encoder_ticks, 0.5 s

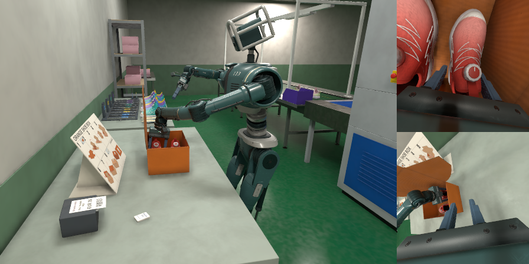R joints 117 99 -107 130 -86 60 38, 399 -328 308, 53 35 -77, 0 -91 -41, 30. L joints 70 -2 -91 59 -117 75 154, 530 -55 64, 18 0 -98, 98 -1 18, 71. Torso joints 479. Base. Camera 563 1316 587, -18 -94 -30, -98 19 1
3377,3176,829,3524,1071,2732,2484,30,2843,2022,1016,2715,716,2905,3801,71,479,0,0,2048

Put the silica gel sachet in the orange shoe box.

3377,3176,830,3524,1072,2732,2484,30,2871,2041,1031,2773,729,2946,3825,71,479,0,0,2048
